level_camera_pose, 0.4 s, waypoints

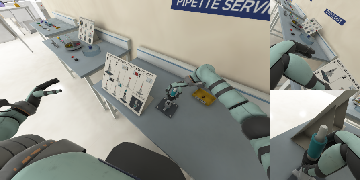R 212 464 325, -23 87 -43, -88 1 48, 29, tips 13 18 104, 18 60 105, 3 60 105. L -361 295 279, 76 9 64, 64 -9 -76, 81, tips 13 10 103, 18 -89 104, 3 -89 105. Base. Camera 624, -2 77 64, 100 3 0
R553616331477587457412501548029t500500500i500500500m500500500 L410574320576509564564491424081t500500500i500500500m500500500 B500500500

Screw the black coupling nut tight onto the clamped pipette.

R553616331453588490480501598014t502515496i499490497m500493498 L410574320576509564564492424081
